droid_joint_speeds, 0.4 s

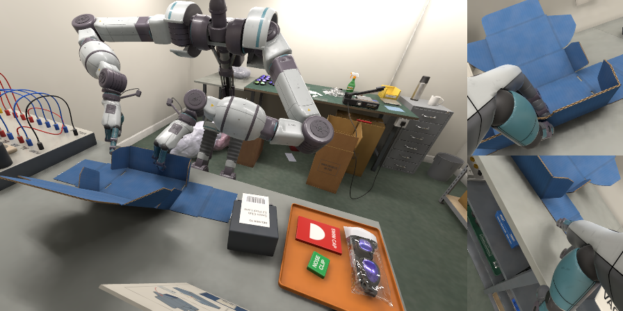R joints 98 79 -105 135 39 -51 40, 488 -296 20, -4 -18 -98, 86 50 -13, 71, tips 24 26 134, 38 181 115, 8 54 93. L joints 65 40 -69 130 12 -84 88, 580 7 48, 13 -25 -96, -99 -11 -11, 0, tips 21 -46 152, 28 -64 152, 6 -65 153. Torso joints 471. Base. Camera 1109 436 491, -82 -25 -51, -34 94 9

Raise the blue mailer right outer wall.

[-0.01, 0.00, 0.00, 0.00, -0.01, 0.01, 0.01, 0.42, 0.000, 0.000, 0.000, -0.002, -0.008, 0.011, 0.000, 0.000, 0.000, 0.00, 0.00, 0.00, 0.00, 0.00, 0.00, 0.00, 1.00, 0.000, 0.000, 0.000, 0.000, 0.000, 0.000, 0.000, 0.000, 0.000, 0.001, 0.000, 0.000, 0.000]
